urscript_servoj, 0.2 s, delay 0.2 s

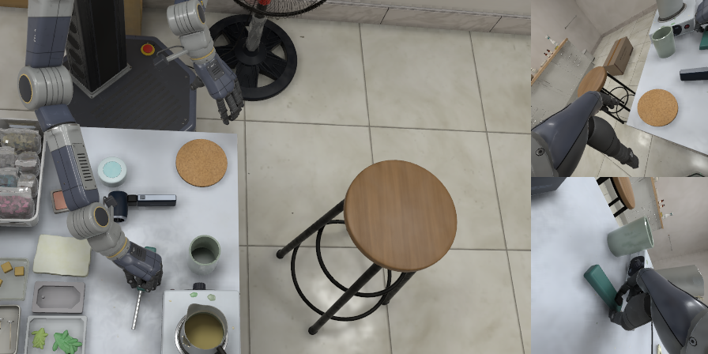R joints 50 43 -39 38 66 -43 -97, 609 -470 17, 32 -32 -89, 76 65 4, 14, tips 15 25 125, 15 66 126, 6 44 73, -10 40 65, -22 39 58. L joints -40 22 -13 94 -24 -91 48, 421 -81 146, 0 0 -100, -100 0 0, 96, tips 15 12 123, 21 -106 124, 4 -106 125, -13 -107 122, -28 -104 102. Torso joints 609. Camera 873 -707 1560, -15 38 -91, 72 68 16
servoj([0.8652, 0.7522, -0.6803, 0.6591, 1.1560, -0.7516, -1.7008]) # right
rq_move(217) # right
set_thumb([0.015, 0.025, 0.125]) # right
set_index([0.015, 0.066, 0.126]) # right
set_middle([0.006, 0.044, 0.073]) # right
set_ring([-0.010, 0.040, 0.065]) # right
set_little([-0.022, 0.039, 0.058]) # right
servoj([-0.7060, 0.3868, -0.2284, 1.6327, -0.4212, -1.5965, 0.8352]) # left
rq_move(0) # left
set_thumb([0.015, 0.012, 0.123]) # left
set_index([0.021, -0.106, 0.124]) # left
set_middle([0.004, -0.106, 0.125]) # left
set_ring([-0.013, -0.107, 0.122]) # left
set_little([-0.028, -0.104, 0.102]) # left
set_torso([0.609])

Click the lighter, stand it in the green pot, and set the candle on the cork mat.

servoj([0.8696, 0.7503, -0.6837, 0.6723, 1.1477, -0.7562, -1.6882]) # right
rq_move(255) # right
set_thumb([0.016, 0.028, 0.124]) # right
set_index([0.016, 0.063, 0.125]) # right
set_middle([0.006, 0.044, 0.072]) # right
set_ring([-0.010, 0.040, 0.064]) # right
set_little([-0.021, 0.039, 0.058]) # right
